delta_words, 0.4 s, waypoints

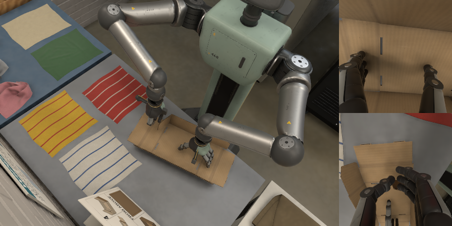R 21 1123 616, 0 100 0, 43 0 90, 3, tips 0 -10 144, 23 10 146, 0 11 146, -23 10 146. L 219 1185 476, 0 100 -2, -91 0 42, 126, tips 0 76 145, 23 -74 146, 0 -74 147, -23 -74 146. Base. Camera 1202, 7 86 50, 100 -8 0

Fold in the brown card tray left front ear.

R left 24 up 9 near 49 tipaway 0 open 4t500497501i500502500m500501500r500502500 L right 1 down 11 tipaway 0 close 9t500494502i500503500m500503502r500509504 B500500500
